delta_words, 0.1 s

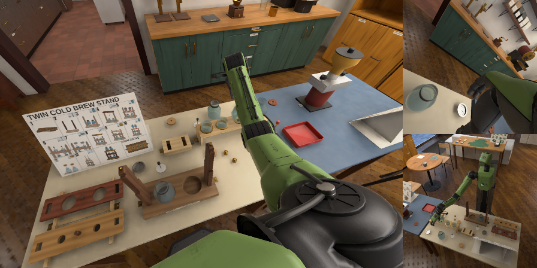R 152 489 658, 23 97 -2, 2 1 100, 70, tips 15 4 124, 24 89 125, 7 89 125, -10 40 66. Base. Head -25 52. Camera 685, 0 79 61, 100 0 0

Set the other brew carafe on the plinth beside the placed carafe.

R left 41 down 33 away 19 ccw 10 tipright 1 close 1t500500500i500500500m500500500r500500499 B500500500
